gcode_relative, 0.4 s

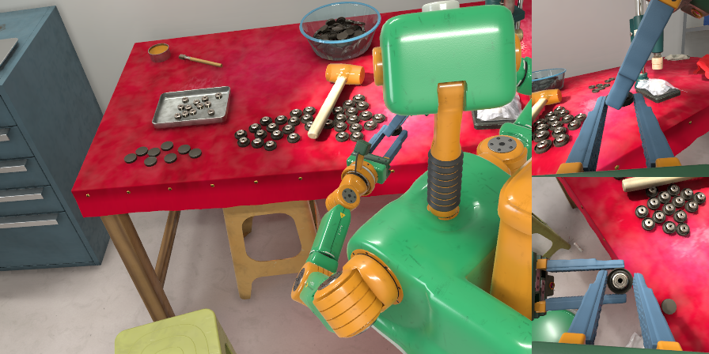R 373 -282 146, 50 5 -87, 12 -99 1, 33. L 374 -277 127, 25 -97 -1, -97 -25 -1, 33. Camera -294 502 960, 63 -41 -66, -65 -74 -16

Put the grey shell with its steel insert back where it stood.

T1 G91 G1 X0.0 Y0.0 Z0.0 A0.0 B0.0 C0.0 S25.1
T2 G91 G1 X0.0 Y0.0 Z0.0 A0.0 B0.0 C0.0 S54.2
